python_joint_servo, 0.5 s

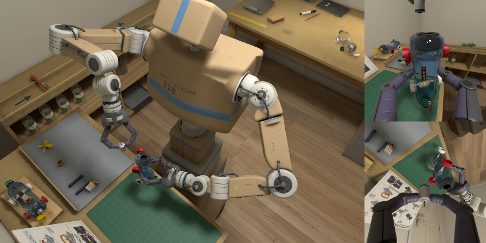R joints 116 23 -90 116 -69 5 49, 395 -60 250, 31 36 -88, -76 65 0, 17, tips 0 -19 129, 0 15 130. L joints 49 43 -79 108 -13 11 144, 370 6 125, 17 -96 -21, -98 -18 4, 45, tips 0 33 146, 0 -28 146. Torso joints 539. Base. Camera 710 410 1087, -50 -34 -79, -56 83 0
right.servo_j([2.027, 0.406, -1.562, 2.026, -1.208, 0.081, 0.860])
right.gripper.move(0.017)
right.move_thumb(0.000, -0.019, 0.129)
right.move_index(0.000, 0.015, 0.130)
left.servo_j([0.862, 0.754, -1.376, 1.880, -0.223, 0.186, 2.520])
left.gripper.move(0.045)
left.move_thumb(0.000, 0.033, 0.146)
left.move_index(0.000, -0.028, 0.146)
torso.move(0.539)
base.move(0.000, 0.000, 0.000)

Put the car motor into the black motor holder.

right.servo_j([1.984, 0.247, -1.550, 1.986, -1.130, 0.042, 0.794])
right.gripper.move(0.002)
right.move_thumb(0.000, -0.012, 0.126)
right.move_index(0.000, 0.004, 0.124)
left.servo_j([0.860, 0.753, -1.377, 1.877, -0.223, 0.186, 2.517])
left.gripper.move(0.030)
left.move_thumb(0.000, 0.016, 0.142)
left.move_index(0.000, -0.005, 0.139)
